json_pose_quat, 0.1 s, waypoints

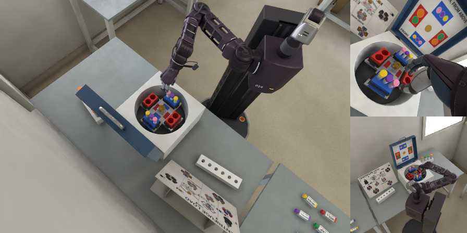R 209 -463 1019, 1 1 -100, 87 -49 0, 33, tips 13 16 105, 20 62 105, 5 62 105, -9 33 56, -18 34 50. Base. Camera 747 -423 1932, -39 2 -92, -18 98 10
{"arm": {"position": [0.209, -0.463, 1.019], "rotation": [0.001, -0.862, -0.506, -0.006], "gripper": 0.033, "thumb": [0.013, 0.016, 0.105], "index": [0.020, 0.062, 0.105], "middle": [0.005, 0.062, 0.105], "ring": [-0.009, 0.033, 0.056], "little": [-0.018, 0.034, 0.050]}, "base": [0.000, 0.000, 0.000]}

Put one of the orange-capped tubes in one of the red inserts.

{"arm": {"rotation": [0.001, -0.861, -0.508, -0.003], "index": [0.020, 0.063, 0.105]}, "base": [0.000, 0.001, 0.000]}
